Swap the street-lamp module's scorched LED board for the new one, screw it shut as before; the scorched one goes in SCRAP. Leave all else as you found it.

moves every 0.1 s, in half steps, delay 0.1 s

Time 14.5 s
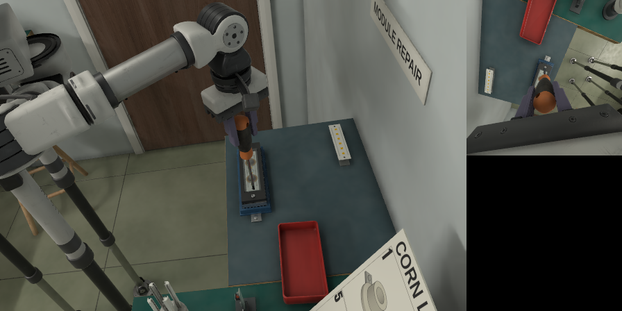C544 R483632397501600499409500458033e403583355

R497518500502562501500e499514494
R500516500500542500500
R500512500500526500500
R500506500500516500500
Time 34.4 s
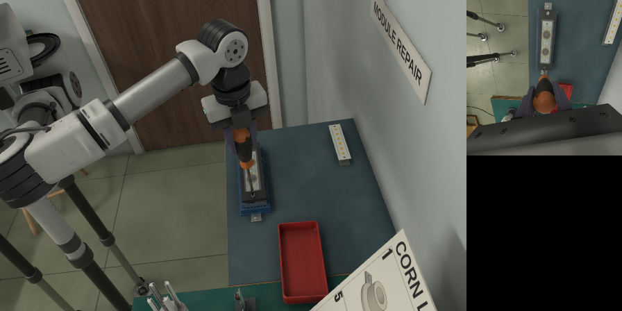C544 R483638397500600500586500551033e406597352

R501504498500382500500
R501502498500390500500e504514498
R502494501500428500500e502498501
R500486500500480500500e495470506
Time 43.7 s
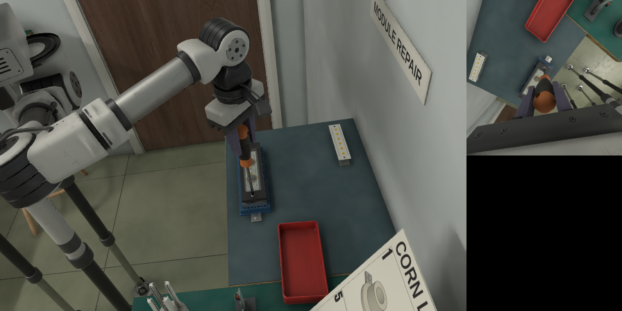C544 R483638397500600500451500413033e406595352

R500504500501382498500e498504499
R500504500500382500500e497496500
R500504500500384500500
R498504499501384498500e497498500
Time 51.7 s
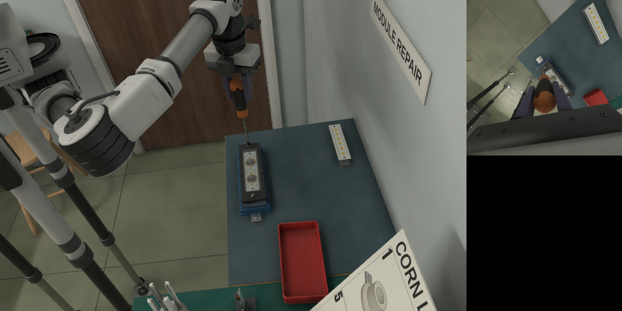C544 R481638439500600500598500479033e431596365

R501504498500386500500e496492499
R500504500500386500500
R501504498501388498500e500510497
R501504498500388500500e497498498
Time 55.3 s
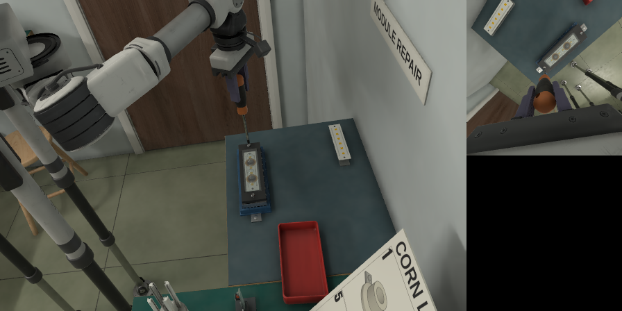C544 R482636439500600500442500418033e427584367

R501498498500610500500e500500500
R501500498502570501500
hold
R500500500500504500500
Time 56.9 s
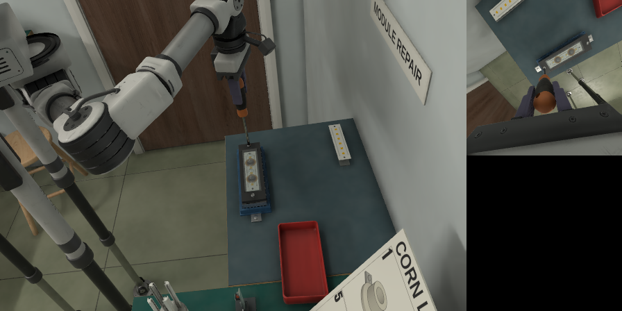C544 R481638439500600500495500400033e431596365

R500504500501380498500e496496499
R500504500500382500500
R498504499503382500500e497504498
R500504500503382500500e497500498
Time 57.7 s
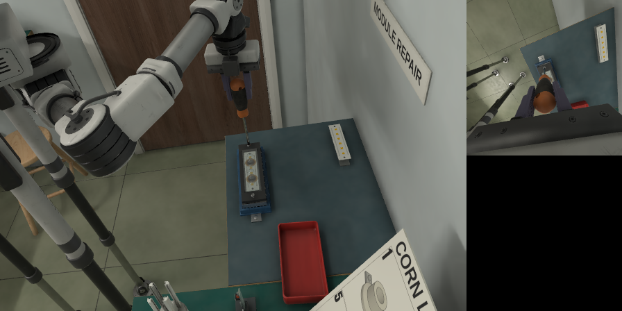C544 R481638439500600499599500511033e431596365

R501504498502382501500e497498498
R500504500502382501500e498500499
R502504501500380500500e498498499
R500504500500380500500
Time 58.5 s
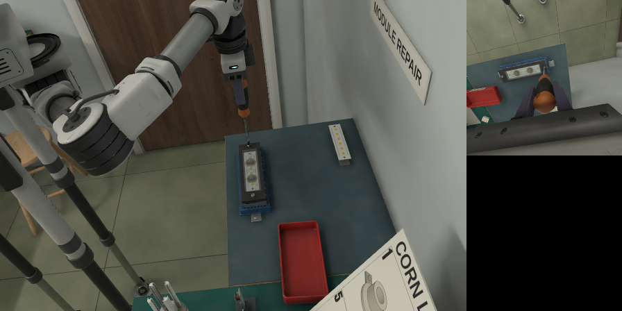C544 R482638439500600500479500598033e431596365

R500486500500544500500
R498492499500592500500
R498498499500612500500
R498500499500616500500e489470504
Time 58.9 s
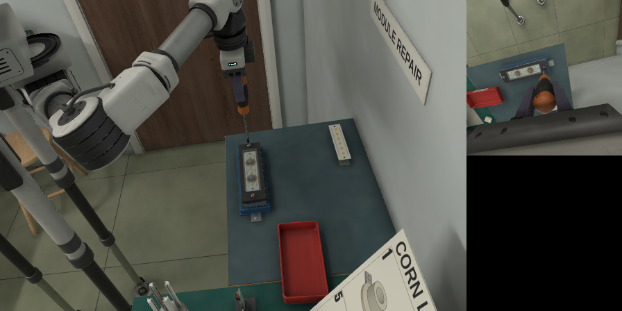C544 R481636439500600500519500598033e429590365

R500500500500618500500
R500500500500618500500
R500498500500616500500e494488501
R500500500500616500500
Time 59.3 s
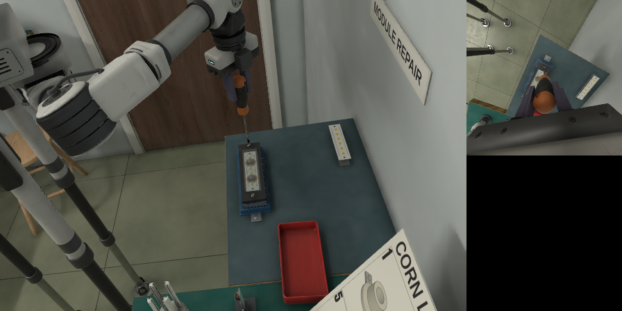C544 R481636439500600500587500550033e427585366

R499500502500618500500e502500501
R499500502499618502500e503504500
R499500502500616500500e506510499
R500500500500618500500e500500500
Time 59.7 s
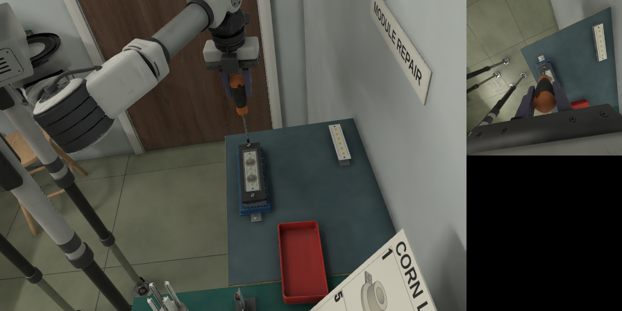C544 R481636439500600500597500477033e427584366

R500498500500618500500e502500501
R500498500499618502500e500496503
R502500501499616502500e503500502
R502500501500616500500e500496503
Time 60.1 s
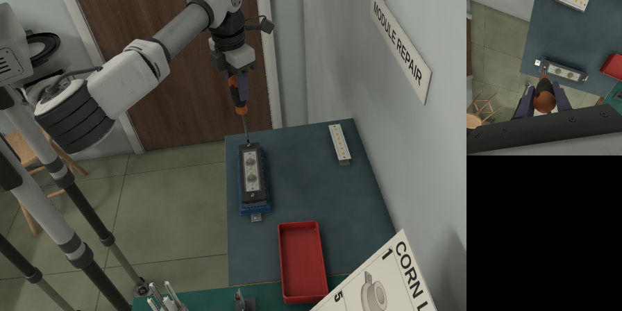C544 R481636439500600500535500406033e427585366

R502500501500618500500e500500500
R500500500500618500500e499496502
R500500500499618502500e502500501
R501500498499618502500e503504500
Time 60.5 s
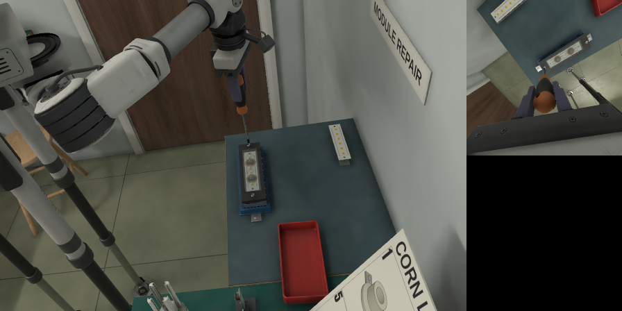C544 R482636440500600500452500412033e427584367

R501500498500618500500e501506498
R501498498498610499500e500502500
R500498500500568500500
R500500500500526500500
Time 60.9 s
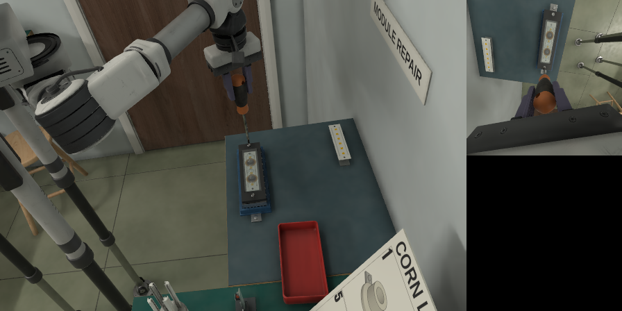C544 R482636439500600500405500468033e427585366

R500500500
hold
R500500500
R500510500
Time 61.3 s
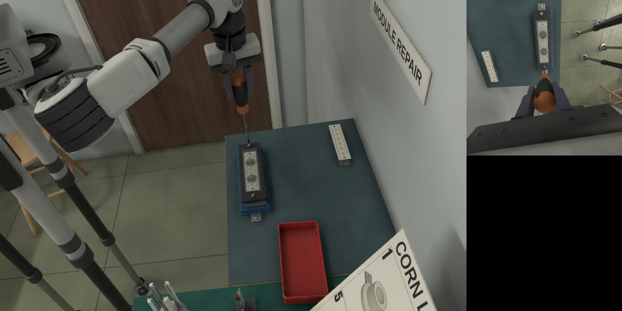C544 R482636439500600500402500479033e427584367

R499518502500492500500
R499514502500452500500
R499504502500408500500
R500504500500386500500e516548492
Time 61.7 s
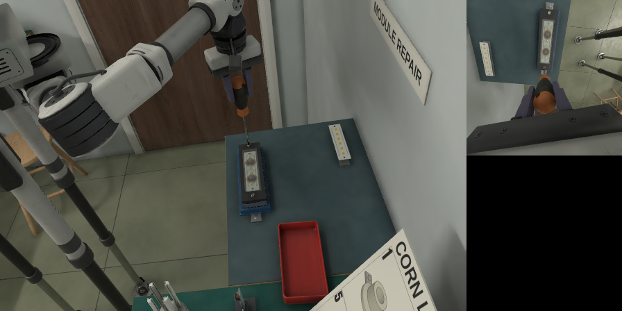C544 R481638440500600500415500448033e429588366

R500504500502382501500
R500504500502382501500
R497504500501382498500e501512498
R497504500501380498500
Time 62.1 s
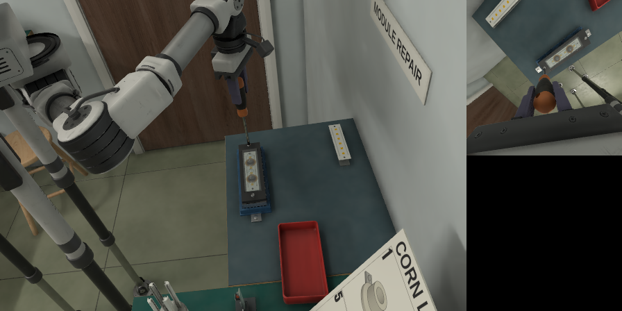C544 R481638439500600500473500404033e431595365

R500504500500380500500e502514497
R500504500502380501500e500500500
R500504500502382501500
R498504499501382498500e494494498
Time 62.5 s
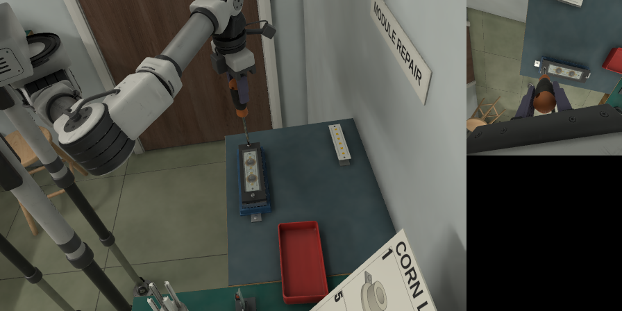C544 R481638439500600500556500417033e431596365

R500504500500382500500
R501504498502382501500e496494499
R501504498502380501500e497500498
R500504500502380501500e503510500
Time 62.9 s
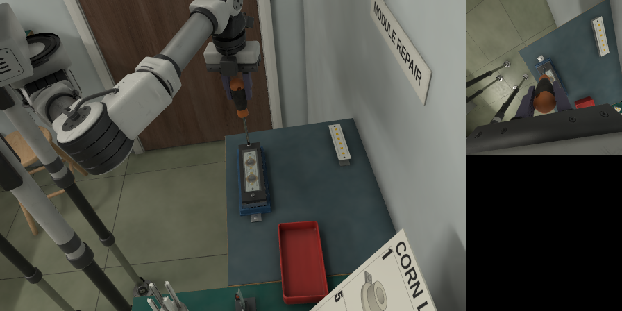C544 R481638439500600500600500500033e431595365

R500504500500380500500e500500500
R500504500500380500500
R500504500500382500500e497496498
R500504500500382500500e500498500
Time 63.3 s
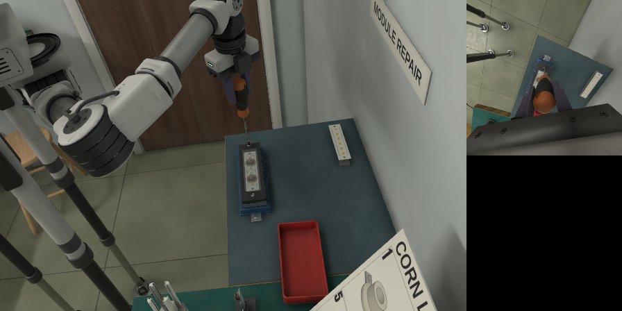C544 R481638439500600500565500576033e431596365

R501504498502382501500e500508497
R502504501500380500500e500500500
R502502501500388500500
R502494501500430500500
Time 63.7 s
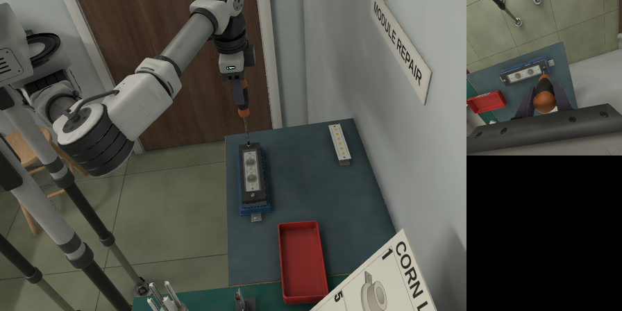C544 R481638439500600500486500599033e431596365

R500486500500480500500
R498486499500542500500
R498492499500592500500e484460500
R500498500500614500500e483452505
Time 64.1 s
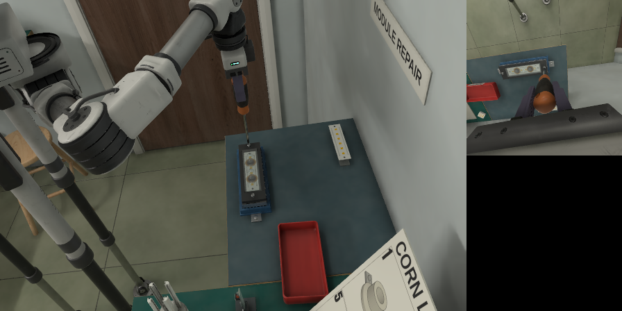C544 R481636439500600500497500600033e431595365

R500500500500616500500e488468503
R500500500500616500500
R498500499500616500500
R498498499500618500500e489474504
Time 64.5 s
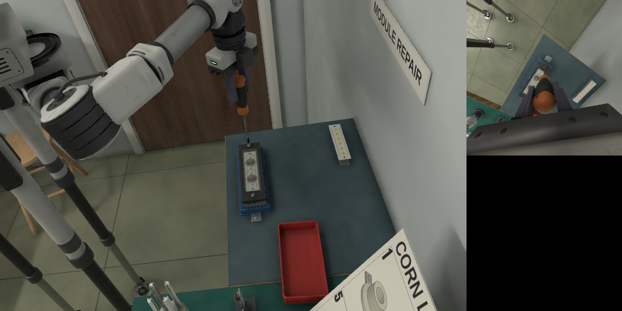C544 R481636439500600500574500567033e428587366

R500500500500618500500e496492502
R499500502500618500500e504510498
R499500502500616500500e500500500
R499500502500616500500e502502501
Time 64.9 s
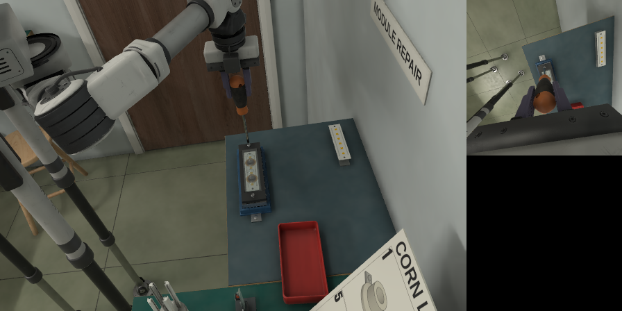C544 R481636439500600500597500477033e427585366

R500500500500618500500e499496502
R502500501500618500500e503504500
R500498500499618502500e500494503
R500500500499616502500e503500502
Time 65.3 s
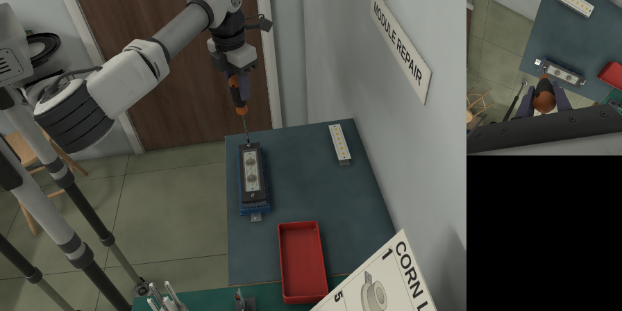C544 R481636439500600500545500411033e427584366

R500500500498618499500e500496503
R502500501500618500500e503506500
R502498501500618500500e500496503
R502498501500616500500e498490503
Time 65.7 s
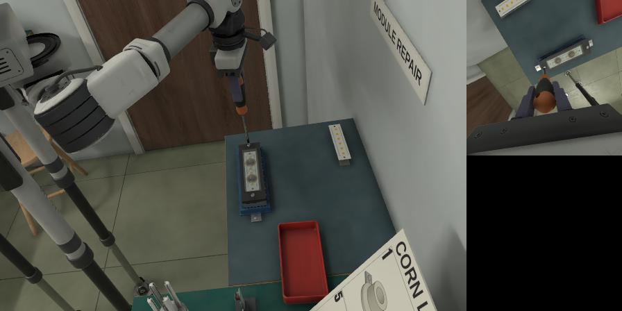C544 R481636440500600500461500408033e427584366

R500500500499616502500e503502500
R500500500499618502500e503504500
R501500498500610500500e504512498
R501500498500570500500
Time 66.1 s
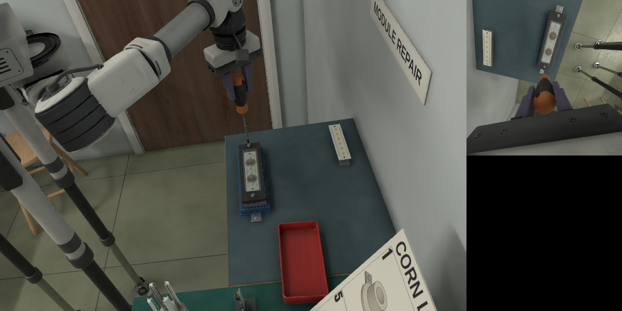C544 R482636439500600500405500468033e428585366

R500500500500526500500
hold
hold
R500508500500500500500
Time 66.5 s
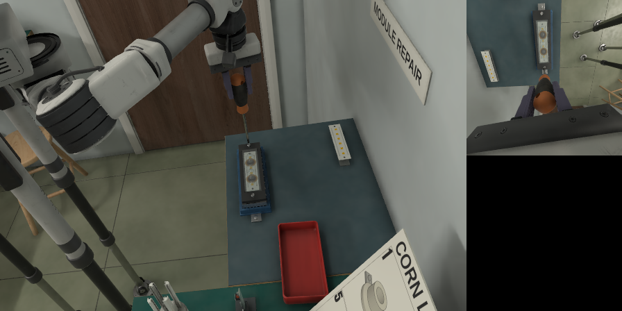C544 R482636440500600500402500479033e428585366

R498516499500492500500
R500514500500452500500e509530495
R500506500500408500500e515542494
R500504500500388500500
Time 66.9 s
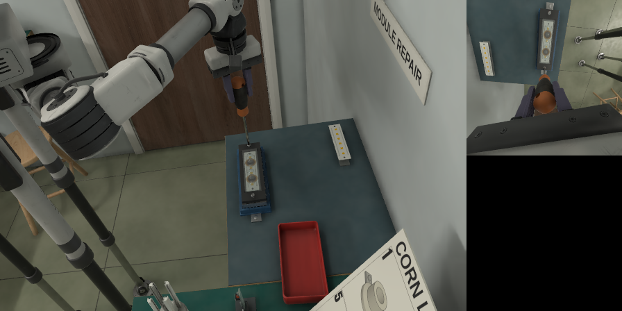C544 R481638439500600500410500457033e428588366

R500504500500382500500
R499504502500380500500
R499504502500382500500e502514497
R498504499502382501500
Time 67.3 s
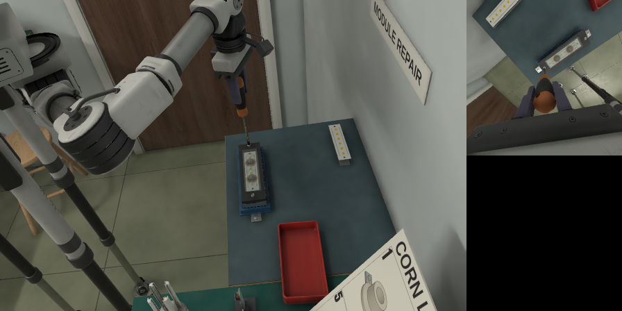C544 R481638440500600499484499401033e431596365

R498504499502382501500e496494499
R498504499500380500500
R498504499500380500500e495498496
R500504500500380500500e498498499
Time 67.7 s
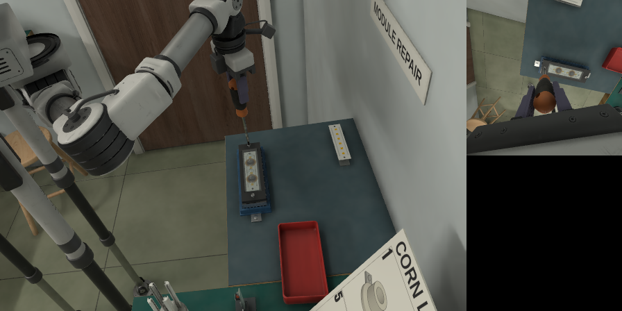C544 R481638439500600500565499424033e431596365

R500504500502382501500
R500504500502382501500e498500499
R500504500502380501500
R500504500500380500500e496492499
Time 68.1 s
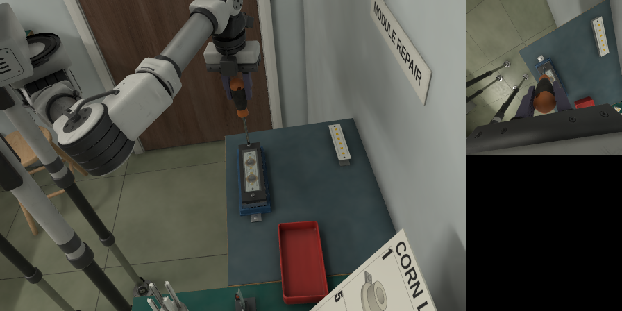C544 R481638439500600500600500500033e431596365

R500504500500380500500e497498498
R501504498502382501500e498500499
R501504498500382500500e500500500
R500504500500382500500
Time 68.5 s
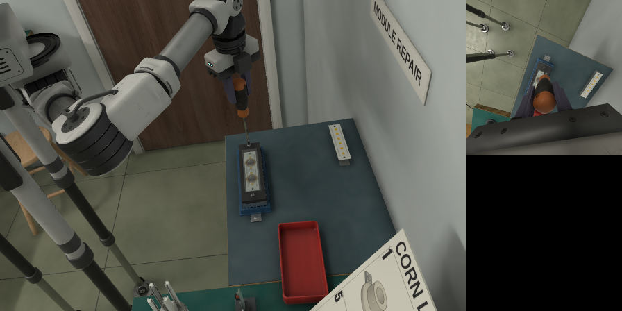C544 R481638439500600500565500576033e431595365

R500504500500380500500e500500500
R502504501500380500500e500494503
R502502501500390500500
R502494501500430500500e506508502
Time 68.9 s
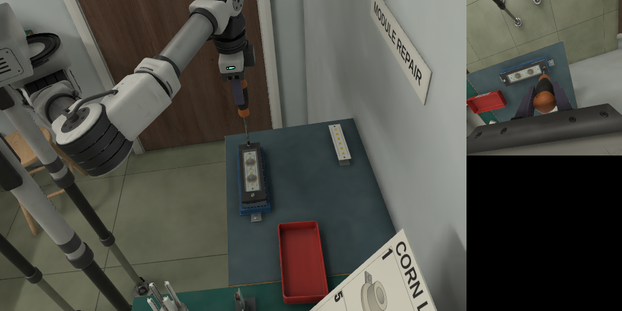C544 R481638439500600500495500600033e431596365

R500486500500480500500e495476503
R498486499500542500500e482446504
R498492499500590500500e483452505
R500498500500614500500e488468503
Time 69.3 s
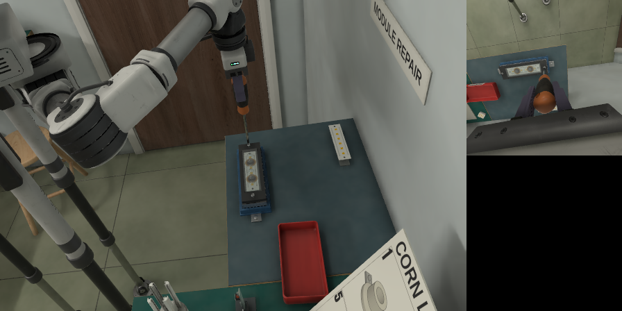C544 R481636439500600500508500600033e429589366

R500500500500618500500
R498500499500616500500e489474504
R498498499500616500500e494490501
R500500500500618500500e500500500
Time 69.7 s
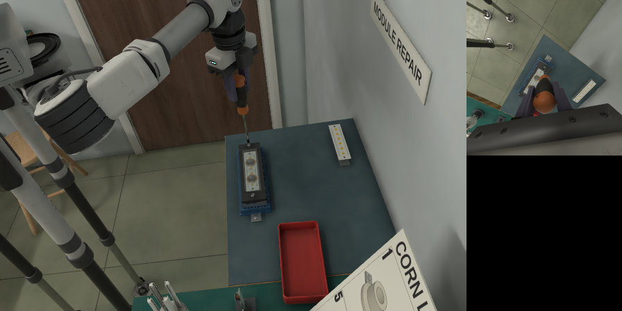C544 R481636439500600500581500559033e427585366

R499500502500618500500e500498500
R499500502500616500500e500496503
R499500502500616500500e499498502
R500500500500618500500e502502501
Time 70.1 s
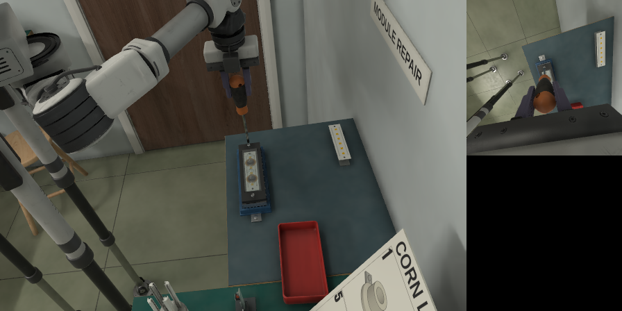C544 R481636439500600500599500488033e427584366

R500498500500618500500e502500501
R500498500500618500500e504506501
R500500503499618502500e502498501
R502500501499616502500e503500502
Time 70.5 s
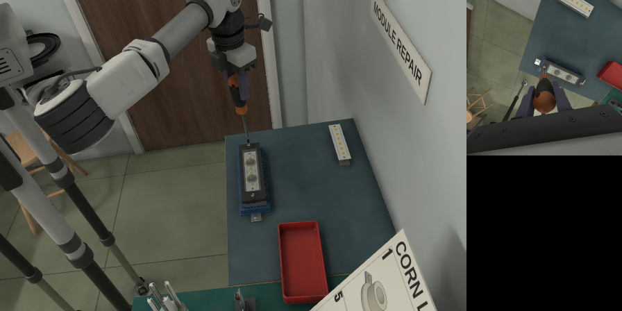C544 R481636439500600500545500411033e427585366

R502500501500616500500e499494502
R500500500500618500500e500502500
R500500500500618500500e499494502
R500500500500618500500e498492503
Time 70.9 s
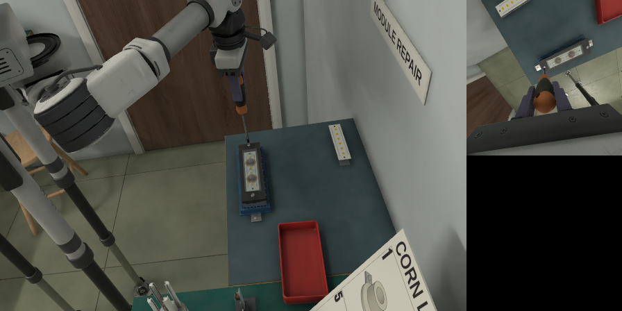C544 R481636440500600500461500408033e427584366

R501498498499618502500e503504500
R500498500499618502500e503500502
R502500501500610500500e504508498
R500500500500568500500e505516497
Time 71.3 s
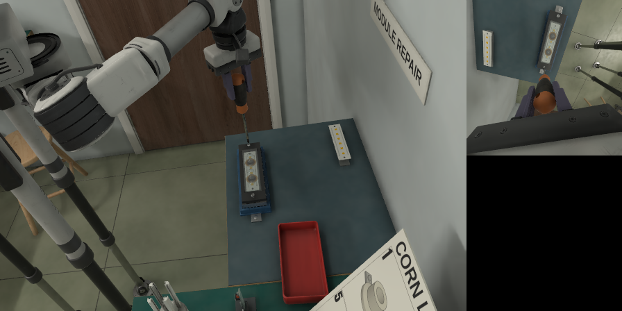C544 R482636439500600500409500459033e427584367

R500500500500526500500
hold
hold
R500510500
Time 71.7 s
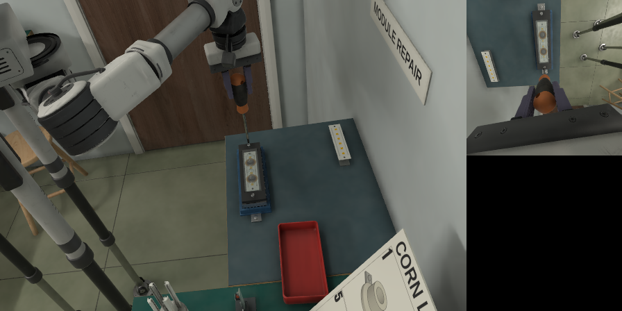C544 R482636439500600500402500479033e428586366

R498518499500492500500
R498514499500452500500
R500504500500408500500
R500504500500386500500
